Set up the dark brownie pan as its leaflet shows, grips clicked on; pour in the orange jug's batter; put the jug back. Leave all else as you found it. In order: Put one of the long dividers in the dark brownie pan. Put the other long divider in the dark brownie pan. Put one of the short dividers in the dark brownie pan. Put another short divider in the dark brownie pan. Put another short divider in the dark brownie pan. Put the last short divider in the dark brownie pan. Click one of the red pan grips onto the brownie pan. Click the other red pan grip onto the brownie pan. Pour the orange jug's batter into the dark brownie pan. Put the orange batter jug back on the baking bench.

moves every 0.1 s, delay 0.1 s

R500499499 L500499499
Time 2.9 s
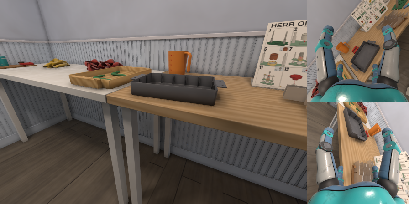C524 R583495276449529581584497554126t500427623i572500623m500572623r428500623e639462169 L488447312581529551557485419126t500573623i573500623m500427623r427500623e390478299 E514523

R500497499 L500497499
R500493499e500496500 L500493499e498493498
R499488499e501491500 L499488499e497487497
R499483499e501486500 L499483499e496483496
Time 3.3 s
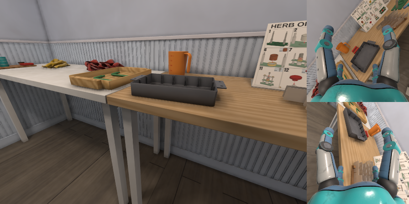C524 R583495276449529581584497554126t500427623i572500623m500572623r428500623e639463169 L488447312581529551557485419126t500573623i573500623m500427623r427500623e390478299 E514523

R499479499e500482500 L500479499e497479496
R500475500e500479499 L500475499e498475497
R500473500e500481498 L500473499e499474498
R500475499e500483498 L500475499e499477498
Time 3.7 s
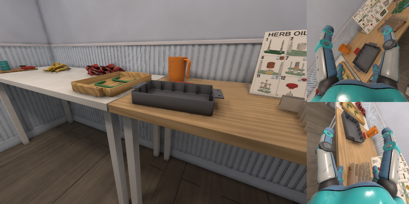C524 R583493276449529581584497554126t500427623i572500623m500572623r428500623e639463168 L488445312581529551557485419126t500573623i573500623m500427623r427500623e389475298 E514523

R500477499e500481499 L500477499e499479497
R500477500e500480500 L500477499e498479497
R500480500e500482500 L499480500e498481497
R500482499e500485500 L500482500e499483498
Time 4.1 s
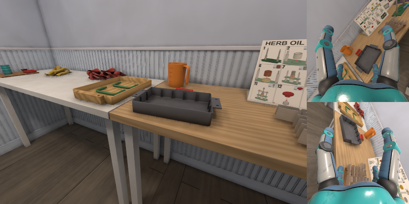C524 R583493276449529581584497554126t500427623i572500623m500572623r428500623e639465168 L488445312581528551556485419126t500573623i573500623m500427623r427500623e389476297 E514523

R500481499e501483500 L500481500e499482498
R500478499e501480500 L500478499e498479497
R500476500e500479500 L500476499e498477498
R499480500e500483500 L500481500e499482498
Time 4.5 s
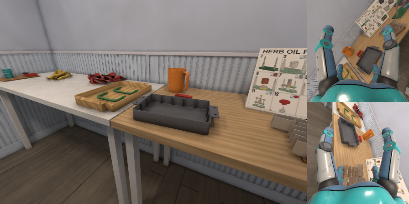C524 R583493276449528581584497554126t500427623i572500623m500572623r428500623e639465168 L488445312581528551556485419126t500573623i573500623m500427623r427500623e388475296 E514523

R500484499e501487500 L500484500e499485498
R500481499e501485500 L500481500e499483498
R500476499e501481500 L500476499e499478498
R499476499e500480500 L499476499e498477498
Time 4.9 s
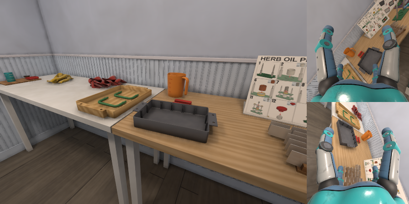C524 R583494276449529581584497554126t500427623i572500623m500572623r428500623e640467168 L488446312581529551556485419126t500573623i573500623m500427623r427500623e388475295 E514523

R500480500e500483500 L499479500e498480498
R500483500e500486500 L500482500e499484499
R500485500e501488500 L500485499e500486499
R500481499e501487500 L500482499e499483499
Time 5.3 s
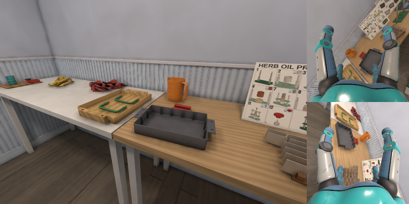C524 R583494277449529581584497554126t500427623i572500623m500572623r428500623e640468168 L488446312581529551557485419126t500573623i573500623m500427623r427500623e387475295 E514523

R500477499e501485499 L500478499e499478499
R500477499e500485499 L500476499e499477499
R500479500e500489500 L500479500e499480498
R500483500e501491500 L500484500e498483498
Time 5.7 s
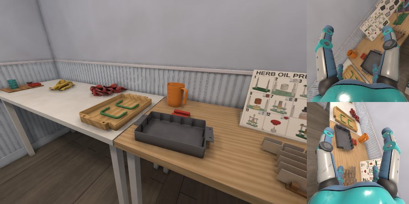C524 R583494277449529581584497554126t500427623i572500623m500572623r428500623e640471168 L488446312581529551556485419126t500573623i573500623m500427623r427500623e387475295 E514523

R500488499e501495500 L500489500e497487498
R499494499e500503500 L500494499
hold
R500498500
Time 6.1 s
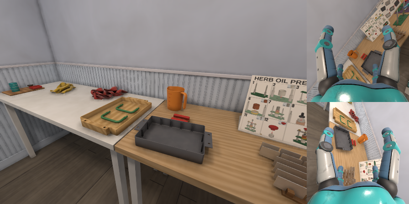C524 R583496277449529581584498554126t500427623i572500623m500572623r428500623e640475168 L488448312581529551557485419126t500573623i573500623m500427623r427500623e387476294 E514523

hold
hold
hold
E488506
E461518
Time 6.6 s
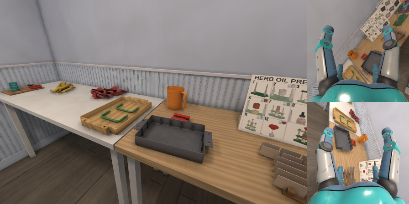C524 R583496277448529581584497554126t500427623i572500623m500572623r428500623e640475168 L488448312581529551557485419126t500573623i573500623m500427623r427500623e387476294 E514523

E428533
E401544
E392549
E404543
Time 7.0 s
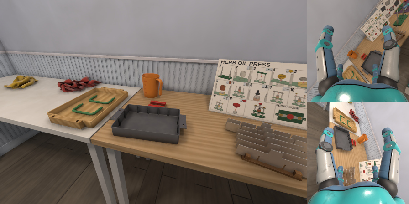C532 R563492300427529562564497577126t500427623i572500623m500572623r428500623e650471213 L461444305562529573578485439126t500573623i573500623m500427623r427500623e370472258 E496531

E435530
hold
hold
hold
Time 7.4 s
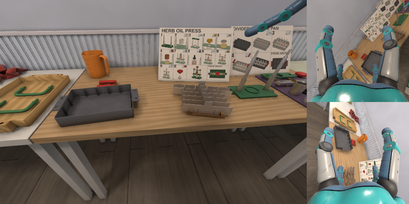C539 R539489315413529539540497591126t500427623i572500623m500572623r428500623e647468255 L440441293540529587592485463126t500573623i573500623m500427623r427500623e365469222 E480538

hold
hold
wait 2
B500500504
B500500512
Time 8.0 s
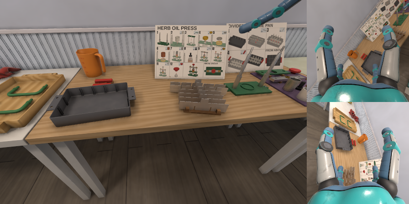C539 R538488315412529539540497592126t500427623i572500623m500572623r428500623e647468257 L440441292539529588592485464126t500573623i573500623m500427623r427500623e365468221 E480538

B500500523
L500498498 B500501534
L499498498 B500501543
R499499500 B500502551
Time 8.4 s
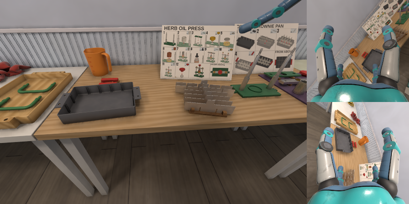C539 R538488315412528539540497592126t500427623i572500623m500572623r428500623e646468259 L439440292539528588592485464126t500573623i573500623m500427623r427500623e365468219 E480538

B500503559
R499499500 L500499499 B500504566
B500505572
B500507577
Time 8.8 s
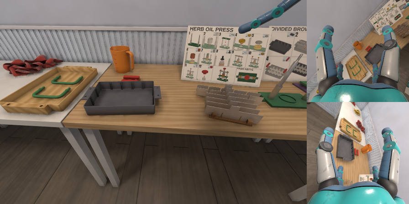C539 R538489315412529539540497592126t500427623i572500623m500572623r428500623e645467261 L439440292539529588592485464126t500573623i573500623m500427623r427500623e365468217 E480538

B500509581
B500511583
L500499499 B501513583
B502515583
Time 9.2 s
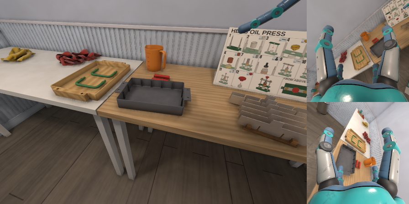C539 R538488315412529539540497592126t500427623i572500623m500572623r428500623e646467257 L439441292539529588592485464126t500573623i573500623m500427623r427500623e365468221 E480538

R499499500 B502516581
B502518575
B502520567
B501522560
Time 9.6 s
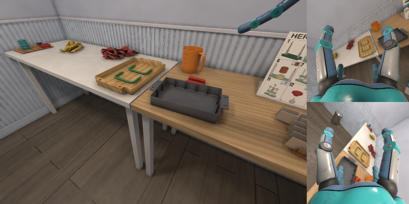C539 R538488315412529539540497592126t500427623i572500623m500572623r428500623e646467257 L439441292539529588592485464126t500573623i573500623m500427623r427500623e365469221 E480538

B500524552
B500525548
B500526542
B499528533
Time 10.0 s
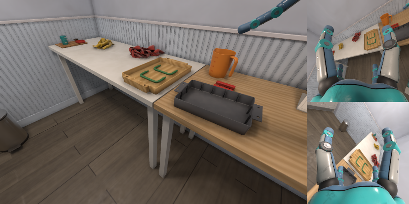C539 R538488315412529539540497592126t500427623i572500623m500572623r428500623e645467260 L439441292539529588592485464126t500573623i573500623m500427623r427500623e365469219 E480538

R501499500 L500499501 B498529523
B498529517
B499530509
B502531496
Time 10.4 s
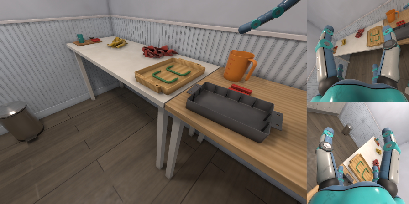C539 R538489315412529539540498592126t500427623i572500623m500572623r428500623e646467258 L439441292539529588592485464126t500573623i573500623m500427623r427500623e365468220 E480538

L500499500 B507531481
R500499500 B513531458
R501499501 L501499502 B518530438
R502499500 L502499502 B523528424
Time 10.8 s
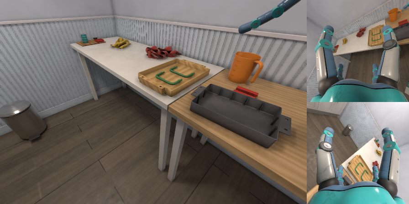C539 R538488315412529539540497592126t500427623i572500623m500572623r428500623e647468256 L439441292539529588592485464126t500573623i573500623m500427623r427500623e365468224 E480538

B528526413
B532524405
R501500501 B536521397
L501499501 B539519392
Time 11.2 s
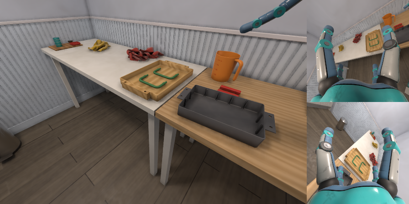C539 R538488315412529539540497592126t500427623i572500623m500572623r428500623e647469254 L439441293539529588592485464126t500573623i573500623m500427623r427500623e365468227 E480538

B541516390
R500499500500501500500 B542513389
B542510389
B542507391
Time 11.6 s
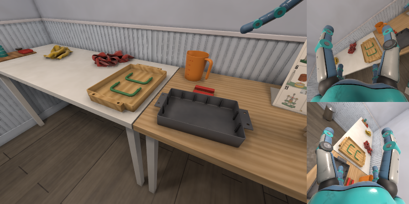C539 R539488315413529539540497591126t500427623i572500623m500572623r428500623e647468256 L440441293539529587592485464126t500573623i573500623m500427623r427500623e366468222 E480538

R501499500 B540503396
B538501401
B536499412
B532497427
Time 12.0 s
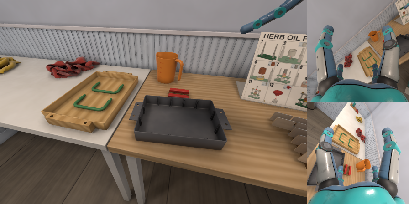C540 R539489315413529540541498591126t500427623i572500623m500572623r428500623e647468256 L440441293539529587592485464126t500573623i573500623m500427623r427500623e366468221 E480538

L500499499 B527495441
R500498500 B521494458
R500498499 B515492477
R499498499500499500500 L500498497 B508491494
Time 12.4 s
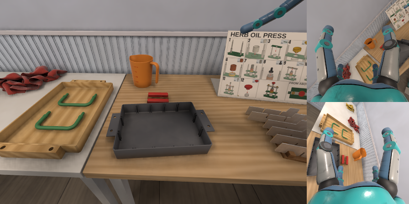C540 R539489315413529539541498591126t500427623i572500623m500572623r428500623e647468256 L440441293539529587592485464126t500573623i573500623m500427623r427500623e366468221 E480538

L499498496
hold
hold
hold
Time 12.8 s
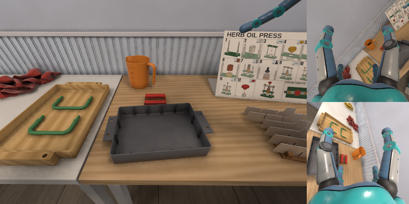C539 R538488315412529539540498592126t500427623i572500623m500572623r428500623e646468257 L439440292539528588592485464126t500573623i573500623m500427623r427500623e365468221 E480538

hold
hold
R500499498
hold
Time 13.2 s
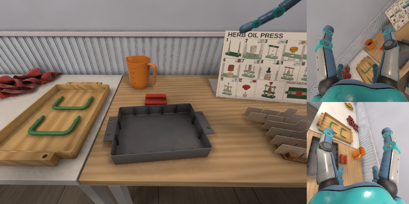C540 R538488315412529539540498592126t500427623i572500623m500572623r428500623e647468256 L439441292539529588592485464126t500573623i573500623m500427623r427500623e366468221 E480538

hold
R510507502498501499500t500502500i499500500m500499500r501500500 B500500500
R521515504496501498500t500510500i490500500m500490500r510500500
R531524507493501497500t500512500i488500500m500488500r512500500
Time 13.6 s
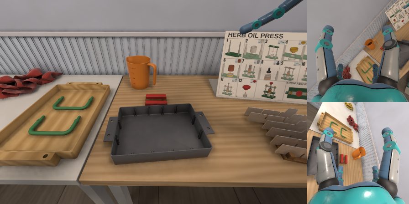C539 R540490316413530539540498592126t500428623i572500623m500572623r428500623e647470255 L439440292539528588592485464126t500573623i573500623m500427623r427500623e365468221 E480538

R538528506491501496500t500510499i489500499m500489499r511500499
R543531504490502495500t500507499i490500499m500490499r510500499
R543532507490502495500t500506500i489500500m500489500r511500500
R543534509489503495500t500505500i488500500m500488500r512500500
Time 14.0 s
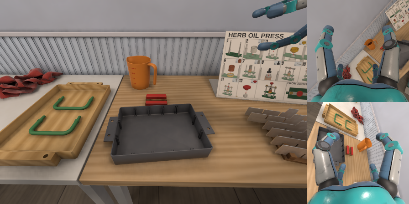C539 R555502318415539536542507591103t500441623i558500623m500558623r442500623e647485245 L439440292539528588592485464126t500573623i573500623m500427623r427500623e365468221 E480538

R543533508489503494500t500506500i488500500m500488500r512500500 L501499501
R543533506488503493500t500507500i488500500m500488500r512500500
R543533506488504493500t500508500i488500500m500488500r512500500e502493498
R543533507487505493500t500509500i488500500m500488500r512500500
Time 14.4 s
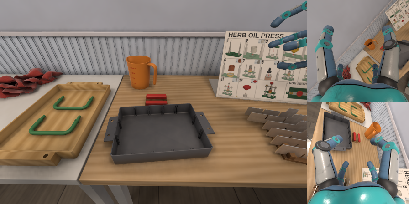C539 R576519322421553531547520586079t500450623i542500623m500542623r458500623e647488239 L440440292539529588592485464126t500573623i573500623m500427623r427500623e366468222 E480538

R542533507487505492500t500509500i488500500m500488500r512500500
R542533506487506492500t500511500i488500500m500488500r512500500
R543532506487506491500t500512500i488500500m500488500r512500500
R543532506486507491500t500512500i488500500m500488500r512500500
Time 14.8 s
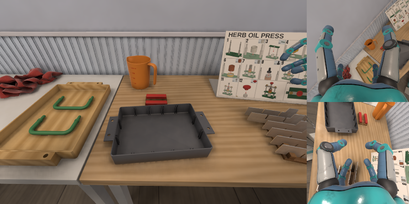C539 R592532324428565526555529578057t500460623i530500623m500530623r470500623e648486241 L440440292539529588592485464126t500573623i573500623m500427623r427500623e366468221 E480538

R543533507486507490500t500512500i494500500m500494500r506500500
R543533507487508490500t500512500i495500500m500495500r505500500
R542533507488508490500t500503499i494500498m500494498r506500498
R538534506489507491500t500512495i479500490m500479490r521500490 L500499499
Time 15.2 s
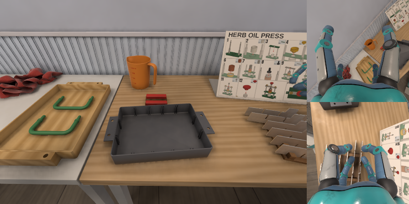C539 R613549327442579518569536563030t500477623i520500623m500520623r480500623e647485250 L440440292539529588592485464126t500573623i573500623m500427623r427500623e366468221 E480538

R533533505491506492500t500502500i497500499m500497499r503500499
R521529504494504494500t500512496i487500493m500487493r513500493
R509523502t500497502i510500504m500510504r490500504e494511510 L499499499
R502513500t500498502m500509504r491500504
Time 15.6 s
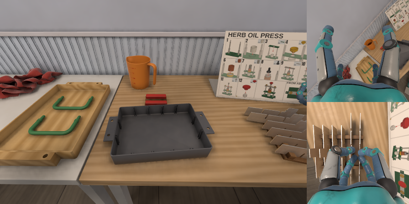C539 R624561329451586512576536554013t500483621i509500619m500509619r491500619e644489255 L440440292539529588592485464126t500573623i573500623m500427623r427500623e365468221 E480538

Rt500496503
Ri505500502r495500502
hold
hold
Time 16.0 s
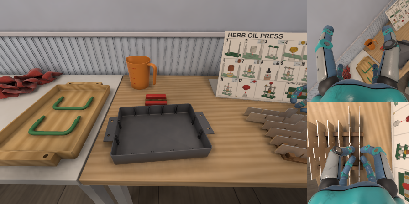C539 R625565330451587512576536554023t500481623i518500623m500518623r482500623e643491257 L439441292539529588592485464126t500573623i573500623m500427623r427500623e365469221 E480538

hold
R500498500
R501497500
hold
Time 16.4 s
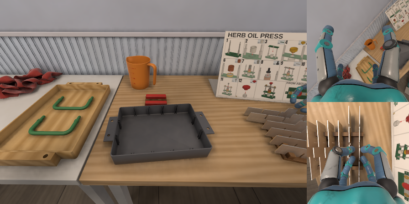C539 R625565330451587512576535554024t500481623i518500623m500518623r482500623e643491257 L439441292539529588592485464126t500573623i573500623m500427623r427500623e365469221 E480538

hold
R500499499
hold
R500500500
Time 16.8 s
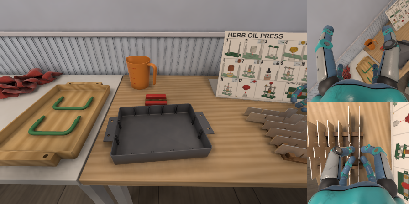C539 R625565330451587512576535554024t500481623i518500623m500518623r482500623e643491256 L439441292539529588592485464126t500573623i573500623m500427623r427500623e365469221 E480538

R500505502500501500500
R499511504
R499515503
R500514501
